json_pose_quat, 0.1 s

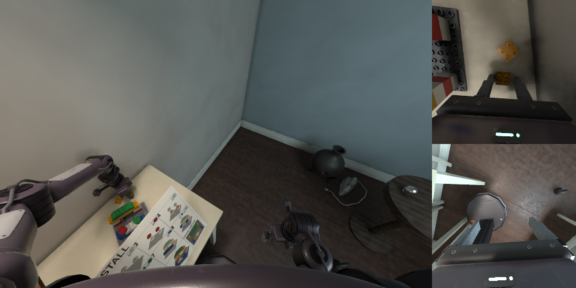R 243 -250 118, 0 0 -100, 0 -100 0, 110. L 484 465 15, 0 0 -100, 79 62 0, 45. Base. Camera 133 1 805, 66 -1 -75, -2 -100 0
{"right": {"position": [0.243, -0.250, 0.118], "rotation": [0.001, 1.000, 0.000, -0.001], "gripper": 0.110}, "left": {"position": [0.484, 0.465, 0.015], "rotation": [0.001, 0.438, 0.899, -0.002], "gripper": 0.045}, "base": [0.000, 0.000, 0.000]}

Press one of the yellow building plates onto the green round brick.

{"right": {"position": [0.242, -0.250, 0.118], "rotation": [0.000, 1.000, 0.000, -0.001]}, "left": {"position": [0.483, 0.466, 0.014], "rotation": [0.000, 0.435, 0.901, -0.003], "gripper": 0.020}}
